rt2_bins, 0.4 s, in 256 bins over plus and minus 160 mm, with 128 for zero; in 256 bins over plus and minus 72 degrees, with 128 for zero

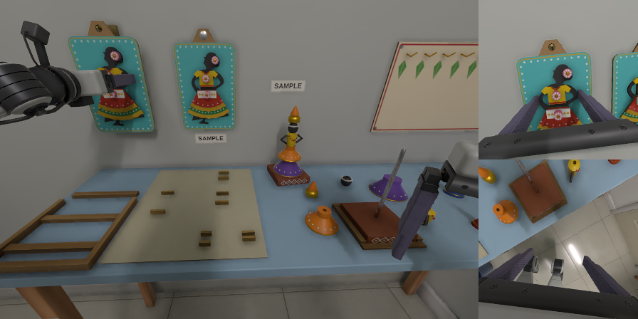R 440 -95 95, 0 0 -100, 0 -100 0, 128. L 395 675 305, 78 62 0, 62 -78 5, 98. Base. Head 36 26. Camera 144 54 334, 73 53 -44, 59 -81 0

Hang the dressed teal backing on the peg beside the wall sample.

0 128 128 128 128 128 128 0 142 139 124 128 128 128 79 128 128 128 128 128
